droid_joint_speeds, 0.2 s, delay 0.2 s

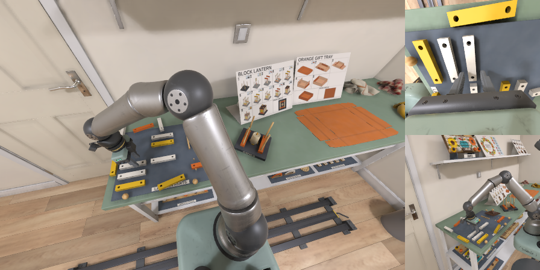R joints -21 34 38 97 -28 67 -20, 387 359 46, 0 -18 -98, 100 0 0, 37. Torso joints 380. Base. Camera 8 133 588, 64 -15 -75, -22 -98 0

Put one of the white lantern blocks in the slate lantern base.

[-0.01, 0.02, -0.01, 0.00, -0.01, -0.01, 0.01, 0.66, 0.000, 0.000, 0.000, 0.00]
